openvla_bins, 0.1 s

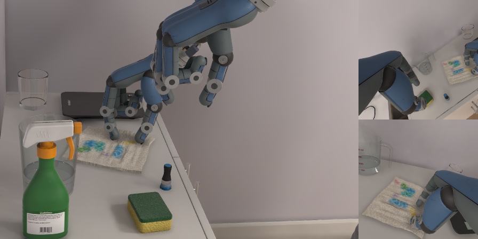R -127 32 1468, -12 97 19, -98 -14 11, 19, tips 27 43 197, 28 106 199, 11 69 110, -18 65 97. L 15 -49 1132, -7 89 45, 99 3 10, 26, tips 27 -39 198, 27 -111 200, 11 -70 120, -18 -64 106. Camera 652, 10 -91 -40

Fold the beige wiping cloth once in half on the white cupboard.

132 125 132 128 128 128 35 129 128 128 128 128 128 128 128 130 128 127 129 118 130 144 130 133 129 42 128 128 128 128 128 128 128 128 128 128 128 128
